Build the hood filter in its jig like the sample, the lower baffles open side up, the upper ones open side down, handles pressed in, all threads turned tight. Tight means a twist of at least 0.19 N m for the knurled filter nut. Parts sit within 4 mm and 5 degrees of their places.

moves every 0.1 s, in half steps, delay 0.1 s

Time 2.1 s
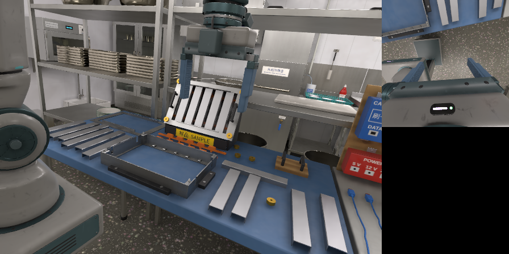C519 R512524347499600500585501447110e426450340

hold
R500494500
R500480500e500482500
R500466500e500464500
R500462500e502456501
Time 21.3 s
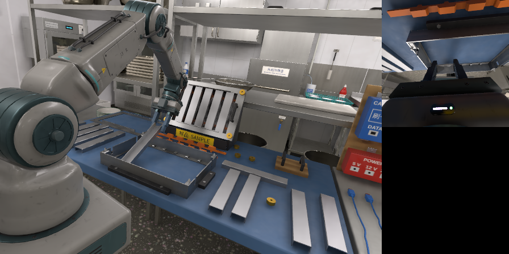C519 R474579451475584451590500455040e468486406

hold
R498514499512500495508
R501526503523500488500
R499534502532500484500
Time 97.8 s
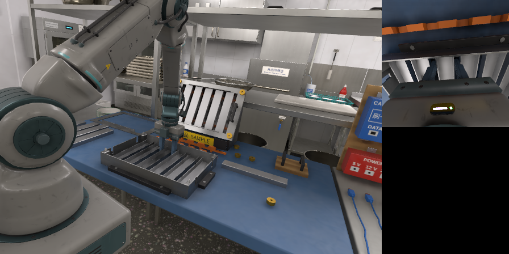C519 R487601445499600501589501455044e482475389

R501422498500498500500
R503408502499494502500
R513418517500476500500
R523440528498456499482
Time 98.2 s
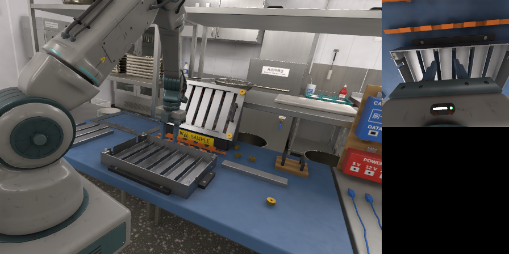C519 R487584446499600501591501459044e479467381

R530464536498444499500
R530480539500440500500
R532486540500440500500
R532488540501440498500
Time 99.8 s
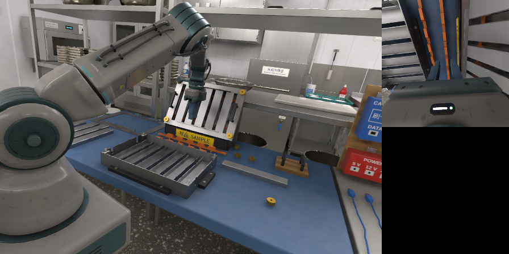C519 R509570474499600500546500589026e496489390

hold
hold
hold
R498524499
R497552501
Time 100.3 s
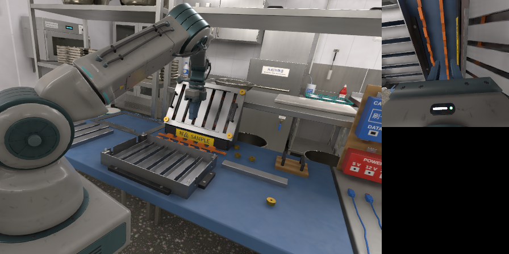C519 R510570475500600500546500589026e496490390

R498580503502498501500
R498594503
R500592500
R500576500
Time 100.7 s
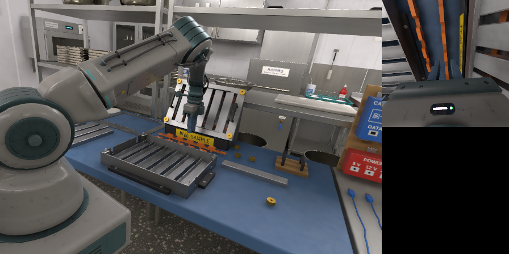C519 R509588475500600500545500589026e498496393

R500554500e509530508
R500532500e507520504
R500514500e503510502
hold
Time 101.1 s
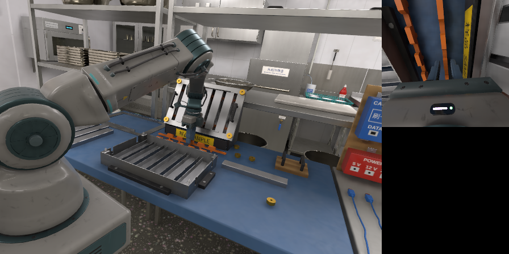C519 R509599475500600500545500589026e500502395

hold
R500498500500500500474
R500500500
hold
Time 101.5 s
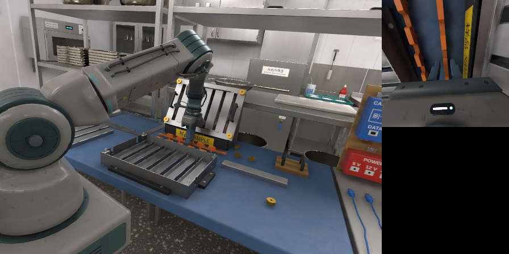C519 R509599475500600500545500589011e500503395

hold
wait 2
R500480500
R500456500
R499426497
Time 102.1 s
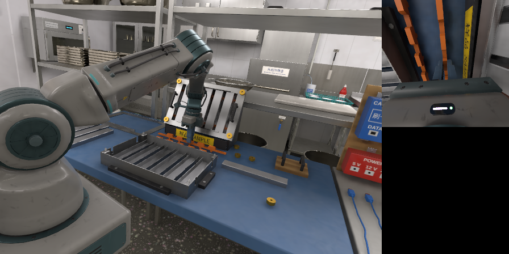C519 R509597475500600500545500589009e500502395

R495414488
R482428464
R467456438
R459484420
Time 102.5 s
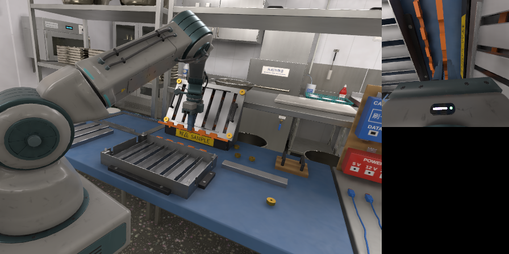C519 R507581471500600500545500589009e498491389

R456504413e500442442
R456514413500498500500e498452448
R458516417
R463512429
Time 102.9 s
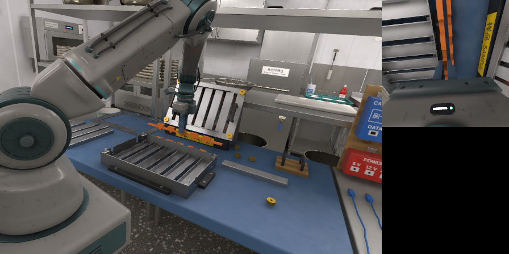C519 R498581453500600501545499589009e497478377

R469508442
R480508460
R489504475
R494502490
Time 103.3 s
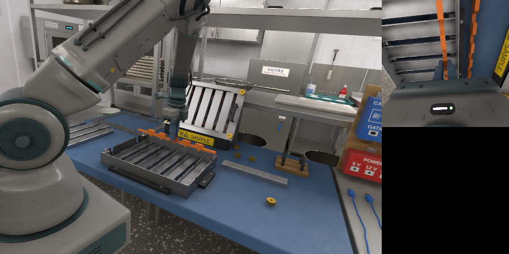C519 R492583441500600501545499589009e494471370

hold
hold
hold
R498512499497498501500
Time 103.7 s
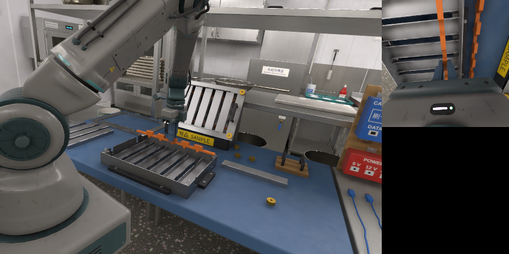C519 R491583439500600501545499589009e494470370

R497522501
R499526502497500501500
R500522500
R500518500
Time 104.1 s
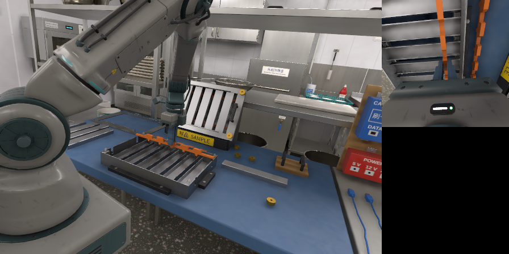C519 R491588439499600499544502590009e495472372

R498516499
R500510500
hold
hold
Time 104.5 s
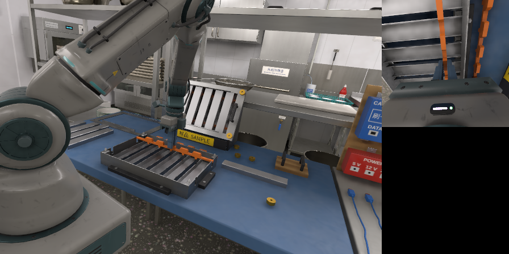C519 R491591439499600499544501590009e496474374

hold
R500512500
R500524500
R500522500
R500514500
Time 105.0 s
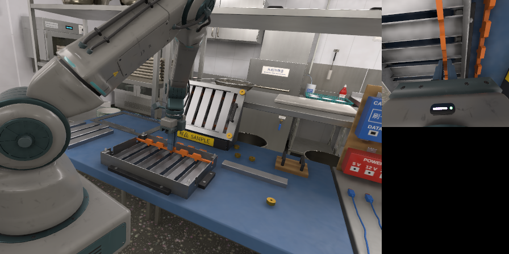C519 R491593439500600499544501590009e496475375

R498506499
hold
hold
R500500500500500500513
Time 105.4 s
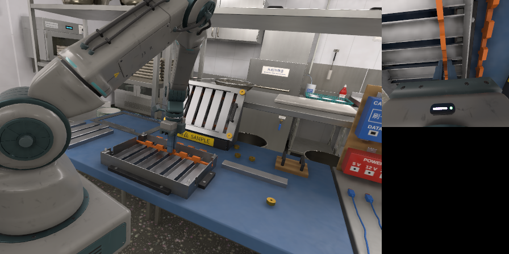C519 R490595439499600499544501590009e497476376

hold
hold
hold
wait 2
R501478498
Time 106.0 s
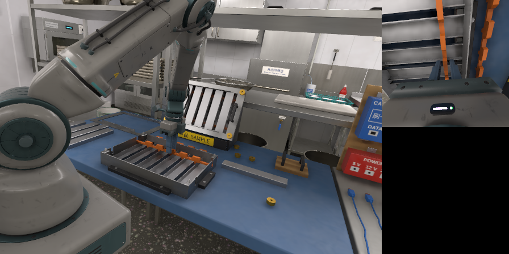C519 R490595439499600499544501590022e497476376

R500452500500502500500
R502430504500520500500
R505422512500542500500e477464477
R505444519500570500500
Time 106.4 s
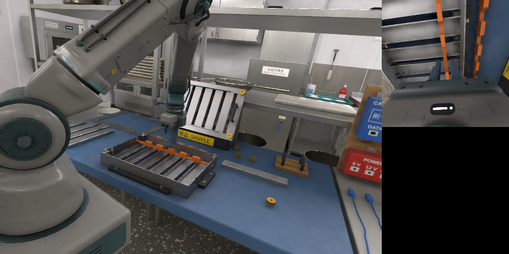C519 R491586440499600499550501587022e494471372

R507472523500590500500
R509488528499598502500
R509488528502598501500
R508488526502598501500
